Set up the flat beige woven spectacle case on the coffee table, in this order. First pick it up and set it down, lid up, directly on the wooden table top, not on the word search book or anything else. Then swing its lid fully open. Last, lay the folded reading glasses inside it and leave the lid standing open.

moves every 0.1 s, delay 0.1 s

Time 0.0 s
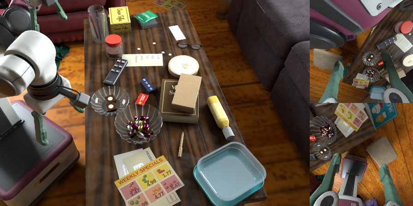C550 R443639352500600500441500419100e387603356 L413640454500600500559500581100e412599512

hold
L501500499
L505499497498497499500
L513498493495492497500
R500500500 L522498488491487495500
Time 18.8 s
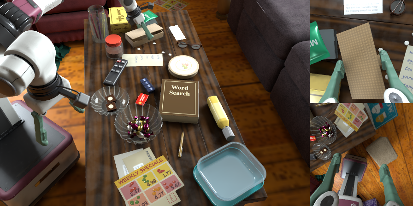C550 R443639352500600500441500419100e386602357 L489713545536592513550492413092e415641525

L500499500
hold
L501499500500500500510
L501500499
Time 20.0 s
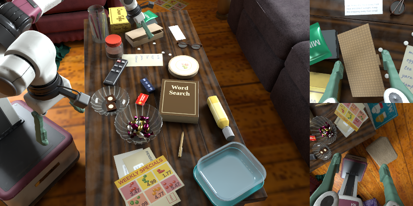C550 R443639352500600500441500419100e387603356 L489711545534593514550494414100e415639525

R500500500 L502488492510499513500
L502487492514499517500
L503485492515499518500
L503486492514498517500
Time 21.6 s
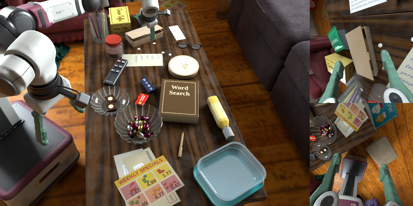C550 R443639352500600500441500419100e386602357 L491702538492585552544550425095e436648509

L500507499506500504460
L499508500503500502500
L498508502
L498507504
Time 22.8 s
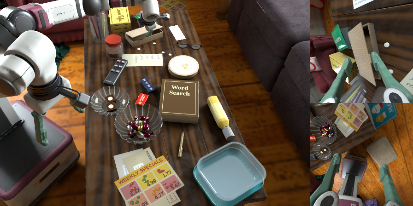C550 R443639352500600500441500419100e386602357 L489703542488580558541557429051e436651508

L493481510
L492480513
L490481517
L488483519
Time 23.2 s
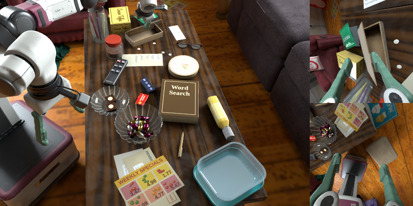C550 R443639352500600500441500419100e386602357 L486695547488580558541557429051e434645511

L487486521
L487490522
L487494522
L488498521
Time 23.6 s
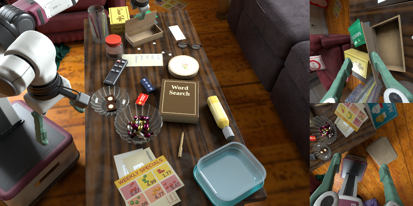C550 R443639352500600500441500419100e386602357 L481689556488580558541557429051e429638516

L490500518
L491502514
L493503511
L494503509
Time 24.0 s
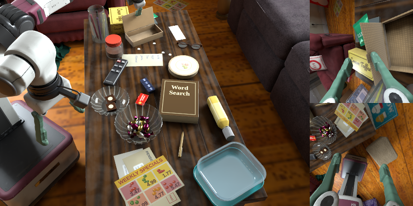C550 R443639352500600500441500419100e386602357 L477690564488580558541557429051e426635518

L495503507
L497502505
L499501502
hold
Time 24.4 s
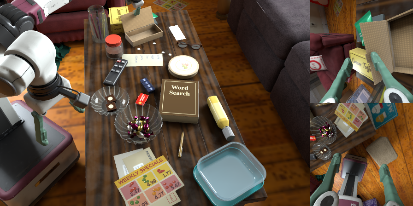C550 R443639352500600500441500419100e386602357 L475691566488580558541557429051e425635519

L499500500
hold
hold
L503496495
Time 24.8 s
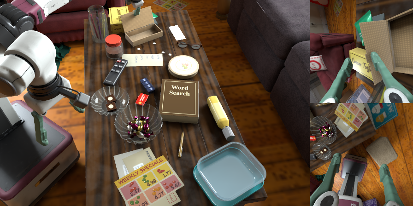C550 R443639352500600500441500419100e386602357 L475691567488580558541557429051e425635519

L508492489500500499500
L519494486500502494500
L528500487500504489500
L533507489499505486500
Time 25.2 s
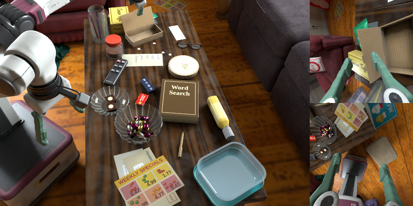C550 R443639352500600500441500419100e386602357 L481689562494581558543555428051e426634518

L535511491499505484500
L536513490498506483500
L536514488498506482500
L536514485498506482500
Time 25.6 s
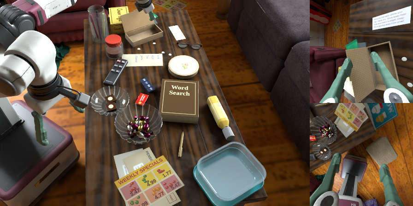C550 R444639352500600500441500419100e386602357 L496694557518581556549542423051e428639517

L535514482497506482500
L535512480496506482500
L534511479496506483500
L533510476496506483500
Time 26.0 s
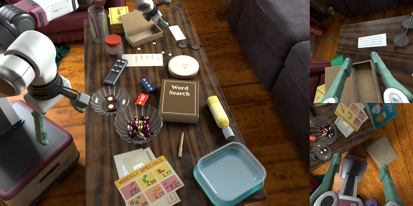C550 R444639352500600500441500419100e386602357 L511699549543575549551524418051e429646516

L531508474495506482500
L530507473495506483500
L527506474495506484500
L520504480496505488500
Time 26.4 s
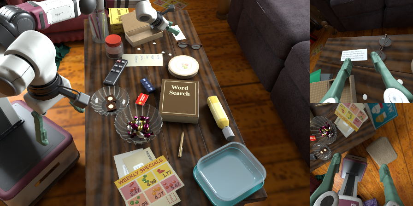C550 R443639352500600500441500419100e386602357 L525703537565565539548506412051e431653513

L513502487498503492500
L507501493499502495500
L503500497499501498500
hold
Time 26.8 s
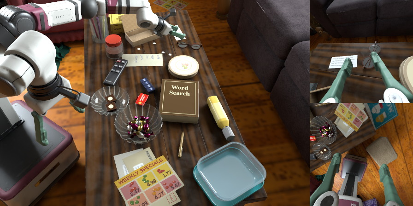C550 R444639352500600500441500419100e386602357 L530704532573559534544498410051e432657511

L500500499
hold
hold
L500508500
L500517500
